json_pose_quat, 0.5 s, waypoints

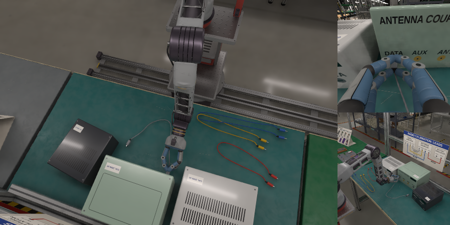R 897 80 68, 94 0 -35, 0 -100 -1, 0, tips 18 -3 146, 18 6 147, -18 10 147, -18 -9 147. Base. Camera 1059 192 1092, -37 -17 -91, -31 95 -6
{"arm": {"position": [0.897, 0.080, 0.068], "rotation": [0.003, -0.823, 0.001, -0.568], "gripper": 0.000, "thumb": [0.018, -0.003, 0.146], "index": [0.018, 0.006, 0.147], "middle": [-0.018, 0.010, 0.147], "ring": [-0.018, -0.009, 0.147]}, "base": [0.000, 0.000, 0.000]}

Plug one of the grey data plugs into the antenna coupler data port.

{"arm": {"position": [0.910, 0.080, 0.069], "rotation": [0.003, -0.822, 0.001, -0.569], "thumb": [0.018, 0.031, 0.120], "index": [0.018, -0.043, 0.103], "middle": [-0.018, -0.038, 0.107], "ring": [-0.018, 0.040, 0.106]}}
